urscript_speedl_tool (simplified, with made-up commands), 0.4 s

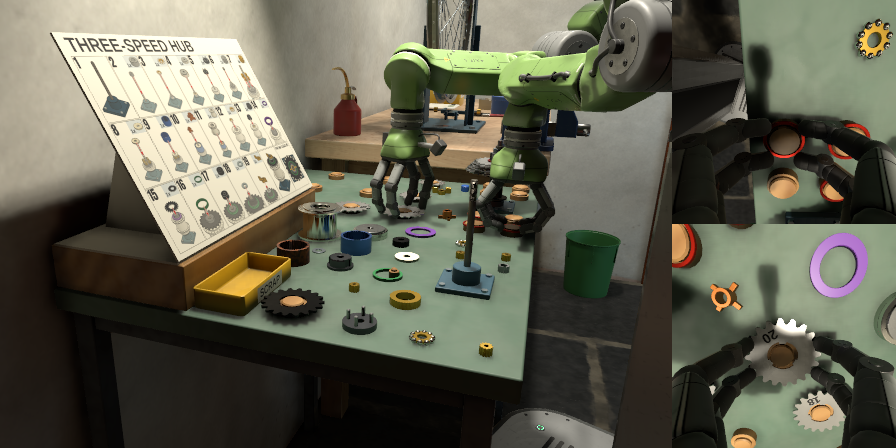R 131 287 1044, -1 100 0, -73 0 -68, 61, tips 19 -38 146, 18 38 146, -18 38 146, -18 -40 146. L 315 304 942, 0 100 0, -94 0 34, 24, tips 18 20 131, 18 -20 130, -18 -17 130, -18 18 130. Base. Camera 1111, 0 30 95, 100 -1 0

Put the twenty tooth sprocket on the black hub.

right: speedl(in_tool([0.000, 0.000, -0.039, 0.00, 0.00, 0.00]), a=5)
right: rq_move(162)
right: set_thumb([0.000, 0.000, 0.000])
right: set_index([0.000, 0.000, 0.000])
right: set_middle([0.000, 0.000, 0.000])
right: set_ring([0.000, 0.000, 0.000])
left: speedl(in_tool([0.000, 0.000, 0.000, 0.00, 0.00, 0.00]), a=5)
left: rq_move(236)
left: set_thumb([0.000, 0.000, 0.000])
left: set_index([0.000, 0.000, 0.000])
left: set_middle([0.000, 0.000, 0.000])
left: set_ring([0.000, 0.000, 0.000])
set_base([0.000, 0.000, 0.000])
